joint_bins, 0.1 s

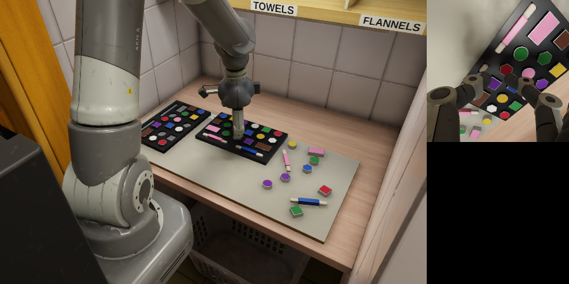R joints -18 19 -17 119 -5 47 -50, 524 24 76, 4 -1 -100, 82 57 3, 19, tips 0 -22 176, 30 125 157, 0 20 178, -30 125 157. Torso joints 728. Camera -145 -361 647, 64 45 -63, 55 -83 -4

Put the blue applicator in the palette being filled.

137 125 127 133 131 127 119 31 128 128 128 128 128 128 128 128 128 128 128 128 128
